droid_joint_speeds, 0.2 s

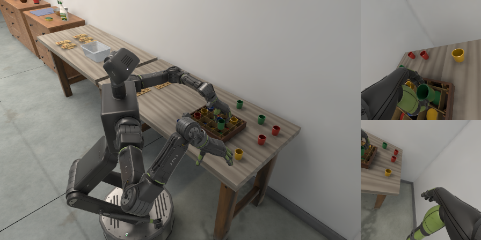R joints -13 86 58 115 91 -98 23, 350 -432 291, 0 0 -100, 100 0 0, 96, tips 15 -12 123, 21 106 124, 4 106 125, -13 107 122, -28 104 102. L joints 87 21 -82 91 57 -76 57, 558 1 120, 0 0 -100, -97 26 0, 37, tips 15 -21 124, 24 -73 125, 6 -72 125, -10 -42 57, -22 -41 52. Torso joints 336. Base. Camera 88 -1054 1012, 17 77 -62, 98 -22 0

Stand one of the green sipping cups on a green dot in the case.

[0.00, 0.00, 0.00, -0.01, 0.00, 0.00, -0.01, 0.00, 0.000, 0.000, 0.000, 0.000, 0.000, 0.000, 0.000, 0.000, 0.000, 0.000, 0.000, 0.000, 0.000, 0.000, 0.000, -0.03, -0.02, -0.02, -0.02, -0.04, 0.03, 0.01, 0.77, 0.000, 0.000, 0.000, 0.000, 0.000, 0.000, 0.000, 0.000, 0.000, 0.000, 0.000, 0.000, 0.000, 0.000, 0.000, 0.000, 0.000, 0.000, 0.00]
